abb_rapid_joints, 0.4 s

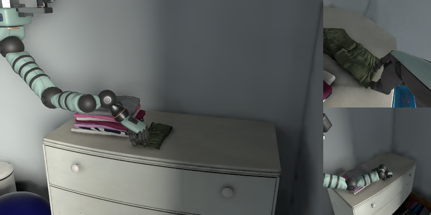R joints 24 54 51 -53 -61 29, 707 -148 864, 2 11 -99, 100 9 3, 15, tips 15 25 124, 22 68 126, 5 44 74, -11 40 66, -27 38 60. Torso joints 332. Base. Camera 1130 -1313 1447, -26 91 -32, 96 27 1
MoveAbsJ [24.1,54.0,50.6,-52.9,-61.2,28.5], vmax, fine, tool0;
g_MoveTo 15.3;
Set_thumb [15.1,25.4,124.1];
Set_index [22.3,67.8,125.8];
Set_middle [5.0,43.6,74.5];
Set_ring [-11.3,40.1,65.9];
Set_little [-27.0,37.5,59.5];
Set_torso [332.0];
Set_base [0.0,0.0,0.0];

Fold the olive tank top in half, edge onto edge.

MoveAbsJ [23.7,53.1,52.1,-50.5,-61.9,28.4], vmax, fine, tool0;
g_MoveTo 20.2;
Set_thumb [14.7,20.9,124.4];
Set_index [22.4,71.3,125.8];
Set_middle [5.0,43.6,74.0];
Set_ring [-11.3,40.0,65.2];
Set_little [-27.0,37.5,59.6];
